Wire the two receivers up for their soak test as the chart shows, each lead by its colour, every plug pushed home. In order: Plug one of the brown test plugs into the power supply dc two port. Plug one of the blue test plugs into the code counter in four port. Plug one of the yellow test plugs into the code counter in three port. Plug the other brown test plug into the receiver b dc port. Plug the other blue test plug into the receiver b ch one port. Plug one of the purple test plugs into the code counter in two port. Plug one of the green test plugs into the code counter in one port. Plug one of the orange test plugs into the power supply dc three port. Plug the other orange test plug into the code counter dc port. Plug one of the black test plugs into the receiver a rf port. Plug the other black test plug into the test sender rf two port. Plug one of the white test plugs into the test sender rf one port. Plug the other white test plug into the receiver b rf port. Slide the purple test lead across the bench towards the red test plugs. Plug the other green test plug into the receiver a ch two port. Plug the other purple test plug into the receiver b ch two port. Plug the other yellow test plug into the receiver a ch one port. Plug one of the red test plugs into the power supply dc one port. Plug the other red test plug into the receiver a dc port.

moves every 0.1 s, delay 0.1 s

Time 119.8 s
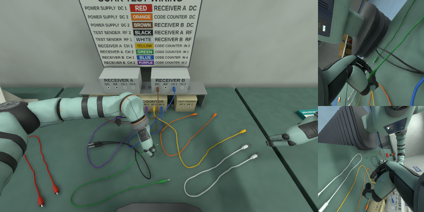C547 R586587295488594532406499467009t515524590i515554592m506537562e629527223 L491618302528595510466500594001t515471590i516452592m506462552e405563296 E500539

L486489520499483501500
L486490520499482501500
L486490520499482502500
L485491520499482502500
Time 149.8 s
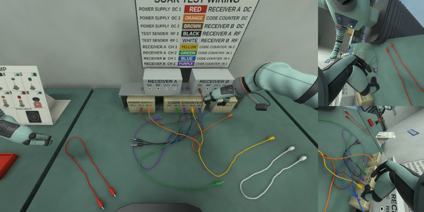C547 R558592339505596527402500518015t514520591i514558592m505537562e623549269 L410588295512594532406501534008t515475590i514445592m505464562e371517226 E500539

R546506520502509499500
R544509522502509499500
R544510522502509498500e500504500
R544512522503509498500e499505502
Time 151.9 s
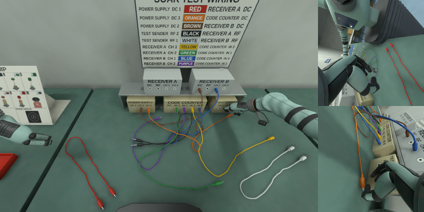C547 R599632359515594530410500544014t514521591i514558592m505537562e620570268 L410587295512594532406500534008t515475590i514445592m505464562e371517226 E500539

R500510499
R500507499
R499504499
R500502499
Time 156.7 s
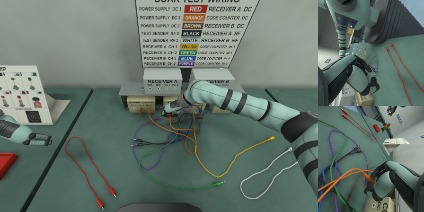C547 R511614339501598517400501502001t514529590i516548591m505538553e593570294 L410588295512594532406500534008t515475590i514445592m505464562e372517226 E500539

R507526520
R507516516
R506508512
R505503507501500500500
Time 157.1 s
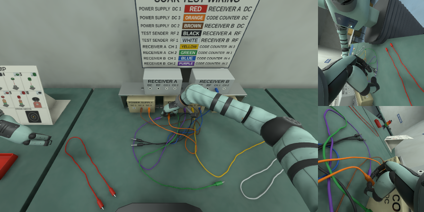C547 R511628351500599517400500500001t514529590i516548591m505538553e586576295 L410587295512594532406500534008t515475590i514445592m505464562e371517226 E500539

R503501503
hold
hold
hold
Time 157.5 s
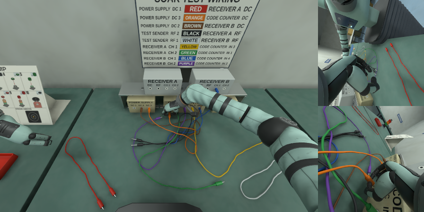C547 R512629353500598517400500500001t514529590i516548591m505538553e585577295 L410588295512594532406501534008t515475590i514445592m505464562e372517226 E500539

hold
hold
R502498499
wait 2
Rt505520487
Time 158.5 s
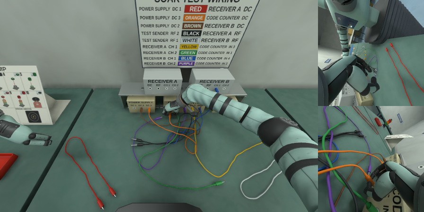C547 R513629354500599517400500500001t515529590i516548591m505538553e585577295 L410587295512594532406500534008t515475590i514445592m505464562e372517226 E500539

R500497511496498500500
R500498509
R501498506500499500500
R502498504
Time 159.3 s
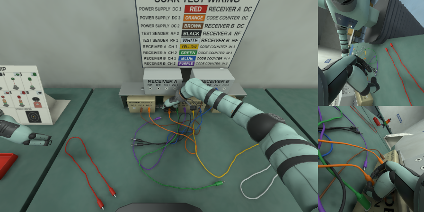C547 R512629360500599514400500500001t515529590i516548591m505538553e578576298 L410587295512594532406500534008t515475590i514445592m505464562e372517226 E500539

hold
hold
R502498500
R503498501501500500500
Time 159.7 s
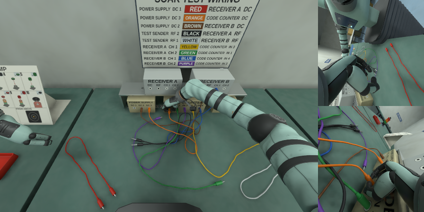C547 R512629361500599516400500501001t515529590i516548591m505538553e578576298 L410588295512594532406501534008t515475590i514445592m505464562e372517226 E500539

R504498502503497500500
R504498503506495501500
R504498504511496501500
R504498505515498501500
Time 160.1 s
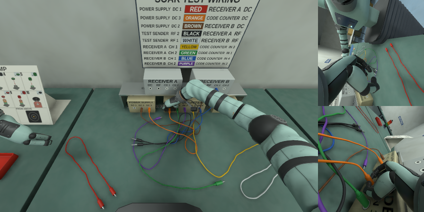C547 R513629362499597523400500496001t516529590i516548592m505538553e579577298 L410588295512594532406501534008t515475590i514445592m505464562e372517226 E500539

R503497505515498501500
R503497505512497501500t502519488i504481486e507502496
R504498507506497501500
R504498508
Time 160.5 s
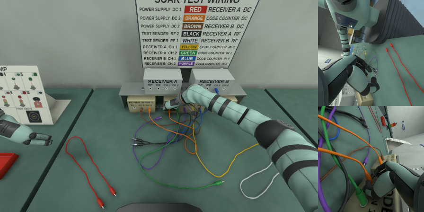C547 R513629363496591541400500491001t519530590i516548592m505538553e584580295 L410588296512594532406500534008t515475590i514445592m505464562e372517227 E500539

R503498508t498518489
R504498508
R504498507
hold
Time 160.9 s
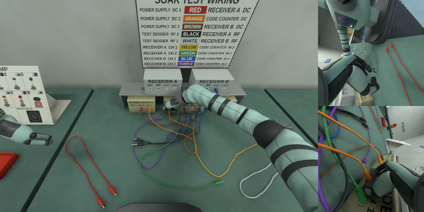C547 R513629365496591541401500490000t521530589i516548592m505538553e583580296 L410588296512594532406500534008t515475590i514445592m505464562e372518228 E500539

hold
R504498500
R504498492
R503498485
R502498480
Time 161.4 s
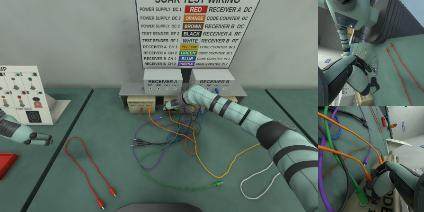C547 R513629361496591541400500491001t517530590i515549592m505538553e585580294 L410588295512594532406501534008t515475590i514445592m505464562e372517226 E500539

R501497484t501518487
R501498491
hold
hold
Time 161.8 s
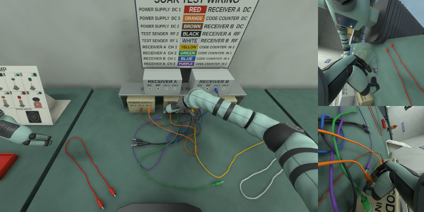C547 R513629357496591542400500491001t517530590i515549592m505538553e589580292 L410588295512594532406500534008t515475590i514445592m505464562e371517226 E500539

hold
hold
R501498499497500500500
R501498500495500500500
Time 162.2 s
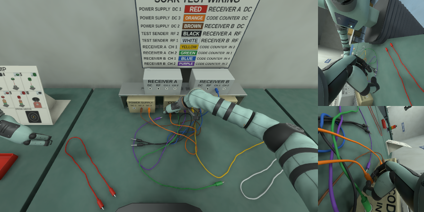C547 R513629356496591541400500491001t517530590i515549592m505538553e589580292 L410588295512594532406501534008t515475590i514445592m505464562e371517226 E500539

R500498500493501499500
R499498501492501499500
R500498501493501499500
R500497500495501500500t502519488
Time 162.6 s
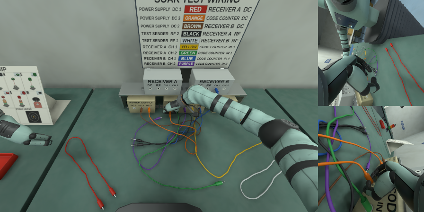C547 R513629357497595530400500492001t517530590i515548592m505538553e586578294 L410588295512594532406500534008t515475590i514445592m505464562e372517226 E500539

R501497499497501500500
hold
R501499499
hold
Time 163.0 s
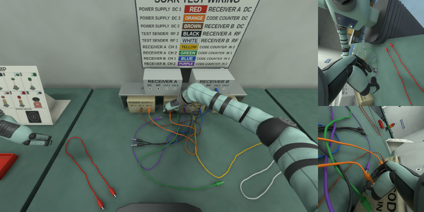C547 R513629357498596526400500493001t518530590i515548592m505538553e584577295 L410588295512594532406500534008t515475590i514445592m505464562e371517226 E500539

hold
hold
R501498501498498500500
R501499502497496500500
R500499502497496500500
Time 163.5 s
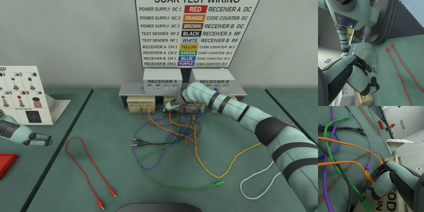C547 R513629358498597524400500491000t518530590i515548592m505538553e583577296 L410588295512594532406500534008t515475590i514445592m505464562e371517226 E500539

R500498502496496500500
R501498504
R501499504499499500500
R501499504
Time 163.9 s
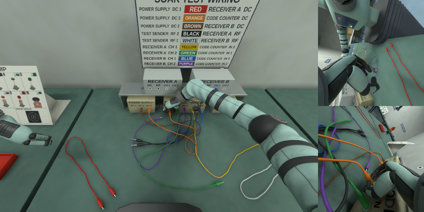C547 R513629359497598520401499486001t518530590i515548592m505538553e579577297 L410588295512594532406501534008t515475590i514445592m505464562e372517226 E500539

R501498504
R500498504503501500500
R501498503505503500500
R502498501505504500500
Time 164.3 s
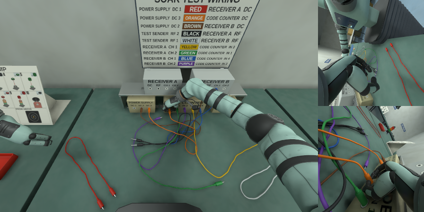C547 R513629361497598522401500487000t519530590i515548592m505538553e577577298 L410588295512594532406501534008t515475590i514445592m505464562e372517226 E500539

R501499501506503501500t501519488i504481487
R502499500504502501500
R502498500
hold
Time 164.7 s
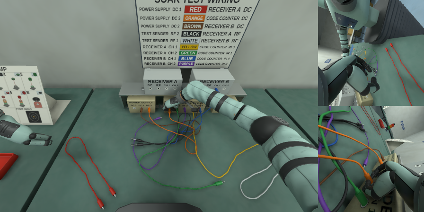C547 R513629362497596528400500491000t519530590i516548592m505538553e580578297 L410588295512594532406501534008t515475590i514445592m505464562e372517226 E500539

hold
R502499501503500500500
R503499501507500500500
R503498501509499501500
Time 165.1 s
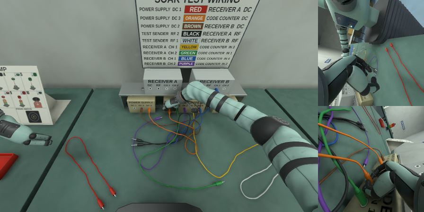C547 R513629362497595531400500491000t520530590i516548592m505538553e581578297 L410588295512594532406501534008t515475590i514445592m505464562e372517226 E500539

R503498502510500501500
R503498503510500501500
R503498503508500501500e506501497
R503498504505501501500
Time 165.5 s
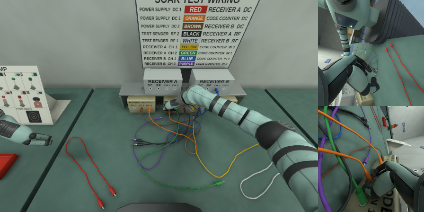C547 R513629363496589544401501490000t521530590i516548592m505538553e585580294 L410588295512594532406501534008t515475590i514445592m505464562e372517227 E500539

R503498506
R503498506
R503498506t496517489i504480486
hold
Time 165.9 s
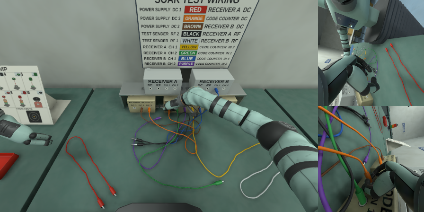C547 R513629364496588547400500490000t522531589i516548592m505538553e585580295 L410588296512594532406500534008t515475590i514445592m505464562e372517227 E500539

hold
hold
R504497504500499500500
R504497503500498500500
R504497503500498501500
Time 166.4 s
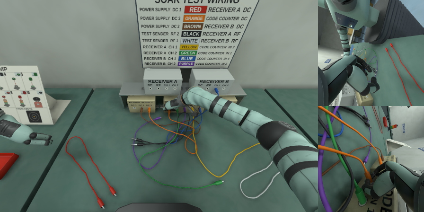C547 R513629364495588547401501489000t521531589i516548592m505538553e585580295 L410588296512594532406501534008t515475590i514445592m505464562e372518227 E500539

R504496503
R504496503500499500500
R504496504
R503497505
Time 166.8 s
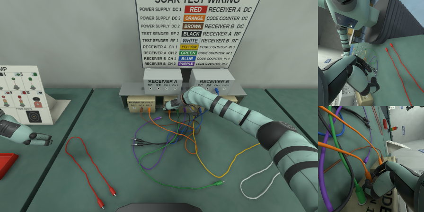C547 R513629364494588547401500486000t521531590i515549592m505538553e586580294 L410588295512594532406501534008t515475590i514445592m505464562e372517227 E500539

hold
hold
hold
hold
R503497497
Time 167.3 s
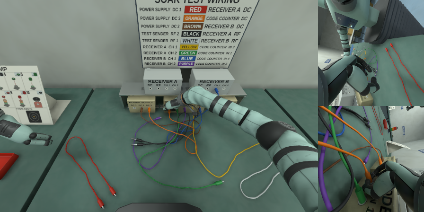C547 R513629364494588546401500486000t521531590i515549592m505538553e585580295 L410588296512594532406500534008t515475590i514445592m505464562e372517227 E500539

R502495488500501500500
R500490476500503500500
R498482466499505500500t499518487i505480484
R497474465498507500500
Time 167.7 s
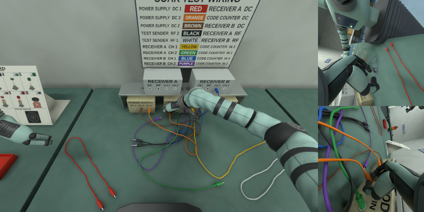C547 R512626356496588547401501490000t518530590i515548593m505538553e590579291 L410588295512594532406501534008t515475590i514445592m505464562e371517225 E500539

R499469468498508500500
R506472468498509501500
R514478467498509501500i505481486
R522485466498509500500
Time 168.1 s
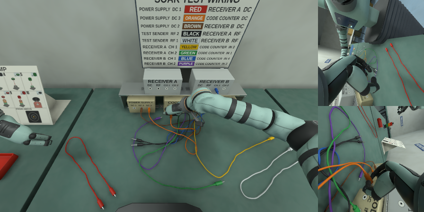C547 R514614342501589545400500503001t518530590i515548592m505538553e599573289 L410588295512594532406501534008t515475590i514445592m505464562e372517226 E500539

R528492467498509500500
R531496468498509500500
R532497468497510500500
R532498468497510500500
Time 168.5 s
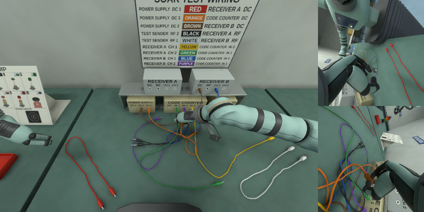C547 R526611328507590543401500517001t518530590i515548592m505538553e611569280 L410588295512594532406501534008t515475590i514445592m505464562e371517226 E500539

R532499469498509500500
R534500473498509501500t501519487
R537503479498509500500
R539506489498510500500
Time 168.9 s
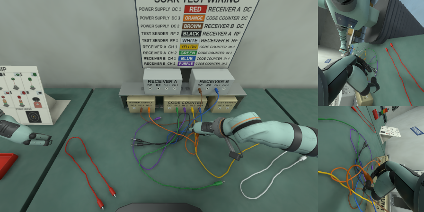C547 R541611316512591539405499531001t518530590i515548592m505538553e623564265 L410588295512594532406501534008t515475590i514445592m505464562e371517226 E500539

R540510499498510500500
R540512508498509500500
R538513514498509501500
R537514516499510501500
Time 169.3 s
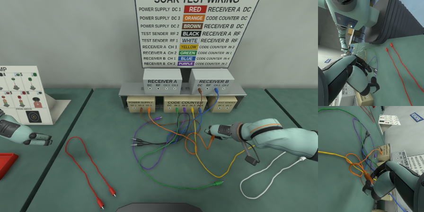C547 R558616317517593534410500544000t518530590i515548592m505538553e630556253 L410588295512594532406500534008t515475590i514445592m505464562e371517227 E500539

R537514516499510500500
R537514516499509500500
R536515515499509501500
R531519513499509501500
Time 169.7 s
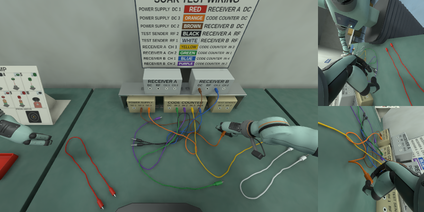C547 R573623323520593530417500555000t518530590i515548592m505538553e631554249 L410588295512594532406500534008t515475590i514445592m505464562e371517226 E500539

R523521510499508500500
R513520506500505500500
R505517502
R501512499
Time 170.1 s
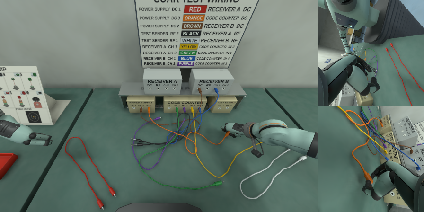C547 R584632328521594526423500564000t518530590i515548592m505538553e631558249 L410588295512594532406500534008t515475590i514445592m505464562e371517226 E500539

R500508498t502519487i505481487
R499503499
R500500500
hold
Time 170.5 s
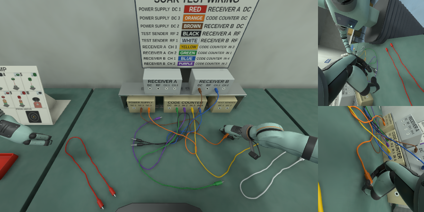C547 R584637328522594526424499565000t521530590i515548592m505538553e630562249 L410588295512594532406500534008t515475590i514445592m505464562e371517226 E500539

hold
hold
hold
hold
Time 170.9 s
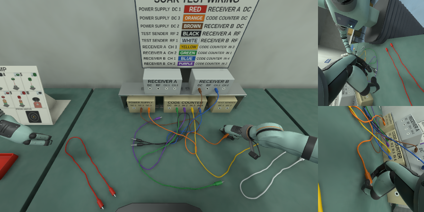C547 R584637328522594526424500565000t521530590i515547592m505538553e630562249 L410588295512594532406500534008t515475590i514445592m505464562e371517226 E500539

R499499499
hold
R499498499
hold
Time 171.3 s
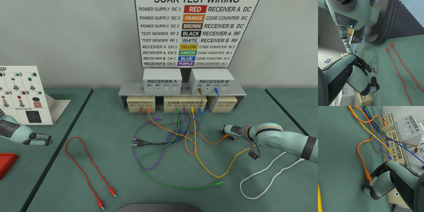C547 R583637328522594526424500565000t522530590i515547592m505538553e630562249 L410588295512594532406500534008t515475590i514445592m505464562e371517226 E500539

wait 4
Rt499519488i504483488
R500499499t499510495i502491495
R500500499t500499500i500499500
Ri500501500
Rt500498500i499501500
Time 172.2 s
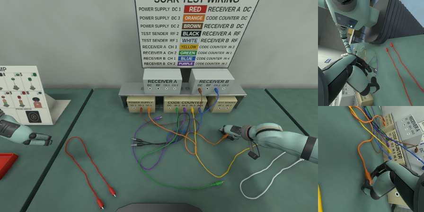C547 R583637328522594526424500565002t522528590i516548593m505538553e630562249 L410588295512594532406500534008t515475590i514445592m505464562e371517226 E500539

Rt500498499i500502499
Rt500497499i500503499
Rt497491501i499510499m500499504
Rt494492501m500499506
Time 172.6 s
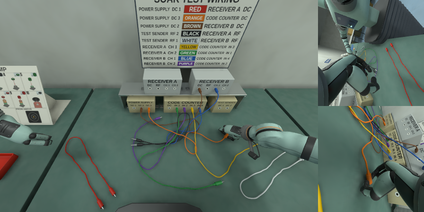C547 R583637328522594526424500565006t522525590i515551592m505538553e630562249 L410588295512594532406500534008t515475590i514445592m505464562e371517226 E500539

Rt494496501i499506500m500498506
Ri500501500m500500505
R500499499500501500500t497502500m500500504
R499499498499504500500
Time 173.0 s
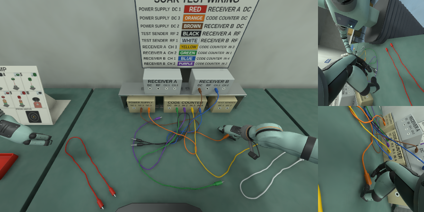C547 R583637328522594526424500565015t516520591i514558592m505536560e630562249 L410588295512594532406500534008t515475590i514445592m505464562e371517226 E500539

R497499496499507500500
R496499495500510499500m500500501
R496498496501511499500
R497498496500509500500
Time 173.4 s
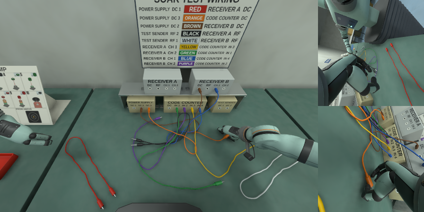C547 R582637327525594523432501574013t514521591i514558592m505536562e630565248 L410588295512594532406500534008t515475590i514445592m505464562e371517226 E500539

R498499497500508500500
R498499498
R499499498500502500500
hold
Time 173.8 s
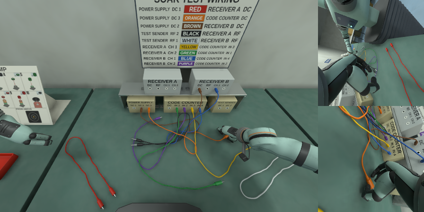C547 R581637326527594520440501580013t514521591i514558592m505536562e629569247 L410588295512594532406500534008t515475590i514445592m505464562e371517226 E500539

hold
Rt500502500i500497500
Rt500505500i500495500
R501498500
Ri500495500
Ri501495500
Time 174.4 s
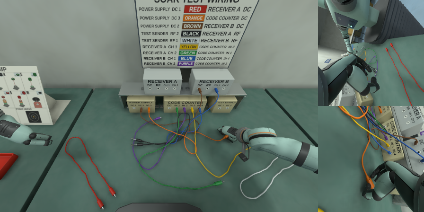C547 R582637326527594520440501580008t514525591i515554592m505536562e629569247 L410588295512594532406500534008t515475590i514445592m505464562e371517226 E500539

Rt500501500i500495500
Rt500502500i500495500
Rt500503500i500499500
Rt500500499i500498499
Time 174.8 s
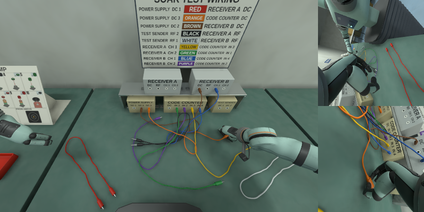C547 R582637326527594520440501580004t514526591i515549592m505536562e629569247 L410588295512594532406500534008t515475590i514445592m505464562e371517226 E500539

Rt501502497i501496497m500500498
Rt501505497i501493496m500500497
R500499499
Rt501507497i501493497m500500497
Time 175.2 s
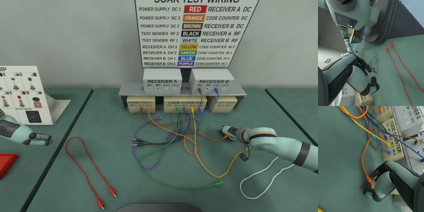C547 R582637326528594520440501580003t515527590i515548591m505536561e629569247 L410588295512594532406500534008t515475590i514445592m505464562e371517226 E500539

Rm500500497
hold
Rm500500497
hold
